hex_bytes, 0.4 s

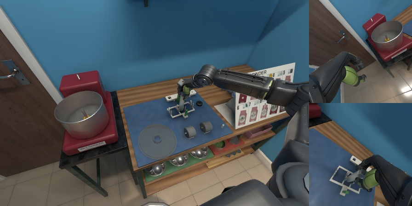R 156 480 530, -1 100 -1, -33 0 94, 19, tips 15 30 124, 24 64 125, 5 64 124, -10 41 60, -21 40 54. L -460 302 130, 1 100 0, 35 -1 -94, 21, tips 15 -29 125, 24 -64 125, 6 -65 125, -10 -40 66, -22 -39 59. Base. Head -21 45. Camera 627, 0 71 71, 100 0 0

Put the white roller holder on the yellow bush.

BA084F571800800800F7480D8367E57F57DE7F68017E97F480180D7EE7FC80E7E97FF800800800800800C90800800800800800800800800800800800800800800800800800800800800
